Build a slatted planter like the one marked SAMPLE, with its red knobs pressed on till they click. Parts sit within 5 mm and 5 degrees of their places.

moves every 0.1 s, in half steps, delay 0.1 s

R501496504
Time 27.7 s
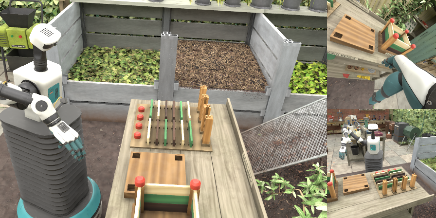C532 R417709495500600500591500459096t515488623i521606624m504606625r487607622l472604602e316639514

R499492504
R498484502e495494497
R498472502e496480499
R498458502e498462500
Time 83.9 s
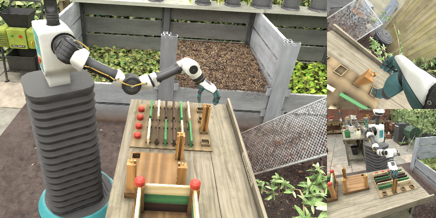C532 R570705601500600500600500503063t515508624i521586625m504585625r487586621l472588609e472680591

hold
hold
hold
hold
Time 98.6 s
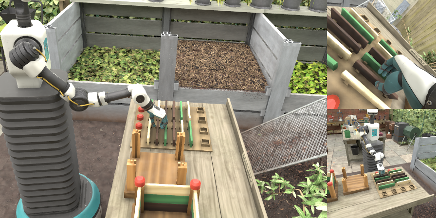C532 R506743594500600500599500516020t515530625i521564625m504564625r487565622l472567609e404702586

R498538502t500504500i500495500m500495500r500494500l500494500
Rt500505500i500495500m500495500r500494500l500494500
Rt500501500i500499500m500495500r500494500l500494500
Rm500495500r500494500l500494500
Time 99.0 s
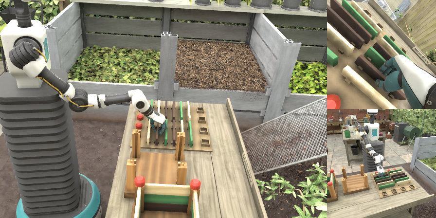C532 R506751594500600500599500516010t515534625i521560626m504558625r487558622l472560610e403703586

Rt500503499i500497499m501500500
Rt500509498i499495499m501500499
R496498500t501514496i499493498m500499499
Rt501515495i499492497m500497498r501497499
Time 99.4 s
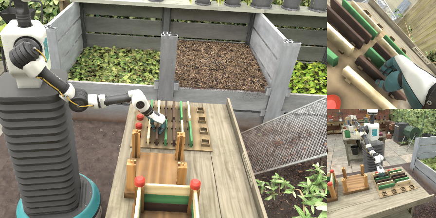C532 R506751594500600500599500515009t515534625i521559626m504557626r487553622l472554610e403703586

Rm500496498
Ri500491497r501496498l501499500
hold
hold
R498480502
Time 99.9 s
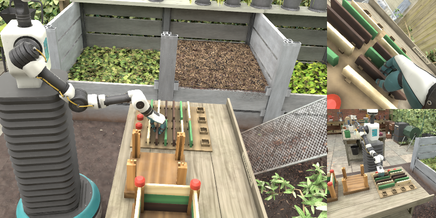C532 R506751594500600500599500516007t516535624i521559626m504557625r488553622l473553610e403703586

R498452502
R496420494
R491400480
R484394461
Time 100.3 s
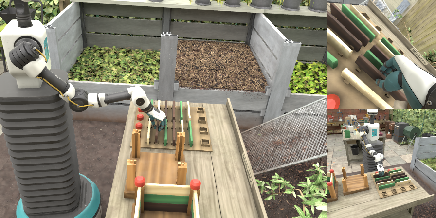C532 R506743593500600500599500515007t516535624i521559626m504556625r488553622l473553610e403703586

R479402441r500498499
R475410427
R472416421
R472416423
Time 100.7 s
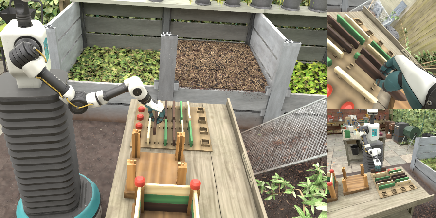C532 R503725583500600500599500515007t516535624i521559626m504556625r487553622l473553610e404703579

R470414423
R470416421
R470420417
R470430411
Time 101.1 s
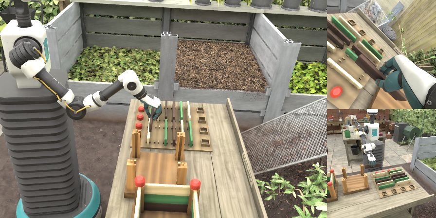C532 R497709567500600500599500515007t516535624i521559626m504556625r487553622l473553610e406702565

R467440405
R463452402
R461464398
R463476396
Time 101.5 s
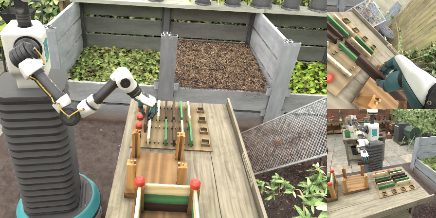C532 R492698549500600500599500516007t516535624i521559626m504556625r487553622l473553610e405698544

R463486394
R461494392
R461498392
R468510411
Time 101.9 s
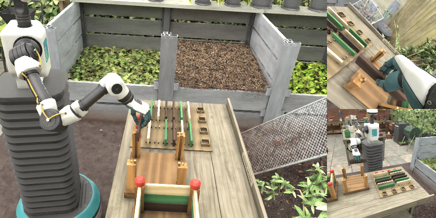C532 R485695527500600500599500516007t516535624i521559626m504556625r487553622l473553610e392687516

R477528441
R489536473
R496522492
R500504500
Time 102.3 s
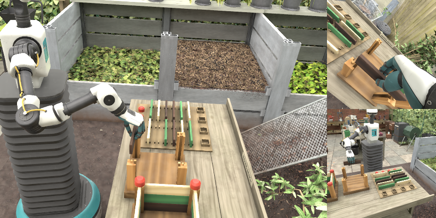C532 R480700514500600500599500516007t516535624i521559626m504556625r487553622l473553610e380675501

hold
hold
R500502502502498500500
R502506504502496500500
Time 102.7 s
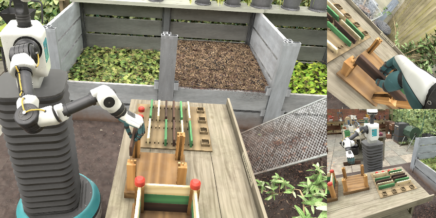C532 R480701514500600500599500516007t516535624i521559626m504556625r487553622l473553610e379674500

R502510504502496500500t499514496m500497499
R502514502
R500516502
R498516502
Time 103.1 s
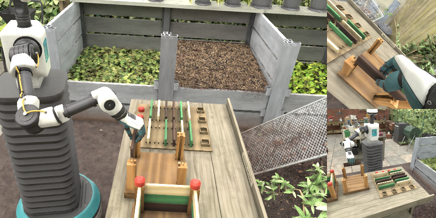C532 R481703514500600502598500518007t515535625i521559626m504556625r487553622l473553610e379676501

R498516502
R498518502
R498518502
R498516502
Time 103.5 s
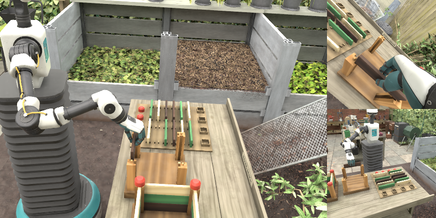C532 R480708514500600502598500518007t515535625i521559626m504556625r487553622l473553610e379678502

R498510502
hold
hold
hold
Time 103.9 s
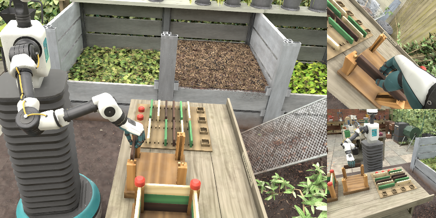C532 R480710513500600501598500518007t515535625i521559626m504556625r487553622l473553610e378679503

hold
hold
R500494504
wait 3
R498522502
